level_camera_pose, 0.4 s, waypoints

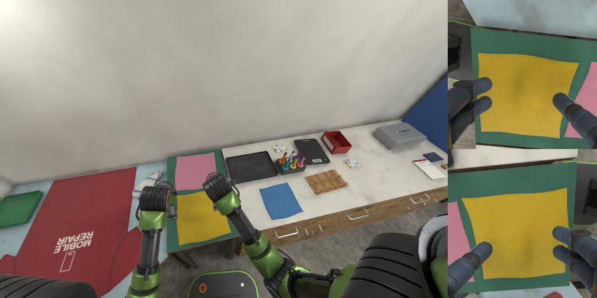R -34 707 325, 0 100 -1, 22 -1 -98, 65, tips 0 -42 145, 12 41 147, -12 41 147. L -219 705 284, 0 100 -1, -22 1 97, 66, tips 0 42 145, 12 -41 146, -12 -41 146. Base. Camera 1734, 0 76 65, 100 0 0
R491677331500600499522499402065t500500500i500500500m500500500 L445676321500600499478501597066t500500500i500500500m500500500 B500500500

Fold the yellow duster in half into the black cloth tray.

R493708333500600500522500402066 L448708323500600499478501597066
